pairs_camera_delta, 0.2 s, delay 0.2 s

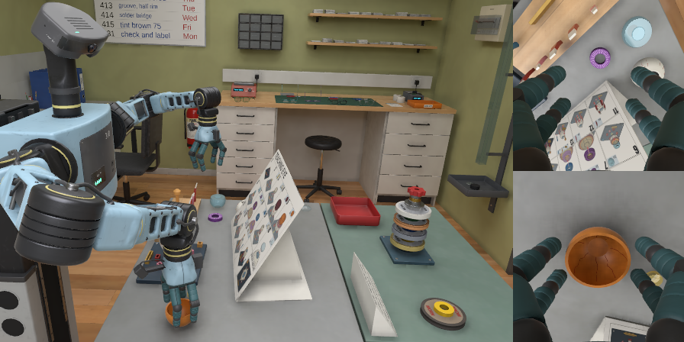R -172 303 887, -4 94 35, -43 -33 84, 69, tips 19 -42 131, 19 42 131, -19 42 131, -19 -42 131. L -163 -26 1332, -3 94 35, 65 -24 72, 60, tips 19 38 131, 19 -38 131, -19 -38 131, -19 37 131. Base. Camera 638, 3 -94 -34

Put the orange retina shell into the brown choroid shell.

R: position x=+0 y=+1 z=+0 rotation rx=+0.0 ry=+0.1 rz=+0.0 grip=-11 thumb thumb_x=+0 thumb_y=+6 thumb_z=+0 index index_x=+0 index_y=-5 index_z=+0 middle middle_x=+0 middle_y=-4 middle_z=+0 ring ring_x=+0 ring_y=+5 ring_z=+0 | L: position x=+0 y=+0 z=+0 grip=-1 thumb thumb_x=+0 thumb_y=+0 thumb_z=+0 index index_x=+0 index_y=+0 index_z=+0 middle middle_x=+0 middle_y=+0 middle_z=+0 | base forward=+0 left=+0 turn_left=+0.0
